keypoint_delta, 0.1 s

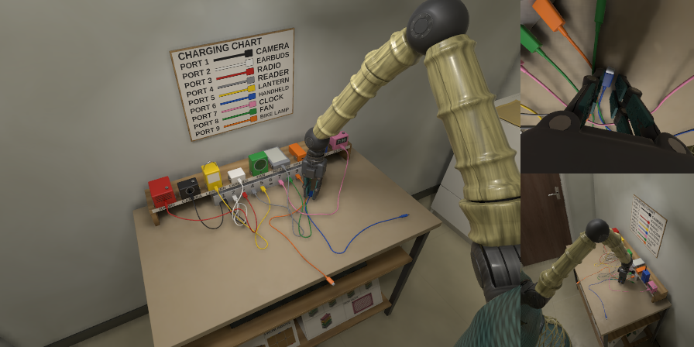R 155 827 858, -4 99 -10, 90 -1 -44, 22. Base. Camera 852, -4 64 76, 100 5 0

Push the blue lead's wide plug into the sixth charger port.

R508501495500499506495499498 B500500500
